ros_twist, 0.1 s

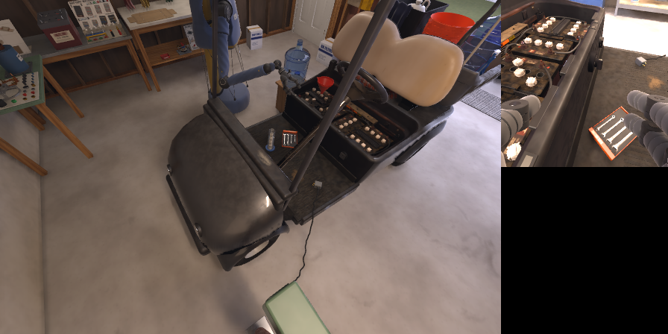R 798 -657 720, 68 -51 -53, -60 -80 0, 103, tips 0 -65 177, 15 60 178, -15 60 178. Base. Camera 686 -2346 1822, -10 58 -81, 99 17 0

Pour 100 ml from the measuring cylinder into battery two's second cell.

twist: {linear: {x: -0.151, y: -0.197, z: -0.101}, angular: {x: -0.17, y: -0.23, z: -0.11}}
gripper: {position: 0.107}
thumb: {thumb_x: 0.000, thumb_y: 0.011, thumb_z: -0.002}
index: {index_x: 0.000, index_y: 0.014, index_z: 0.004}
middle: {middle_x: 0.000, middle_y: 0.014, middle_z: 0.004}
cmd_vel: {linear: {x: 0.000, y: 0.000}, angular: {z: 0.00}}
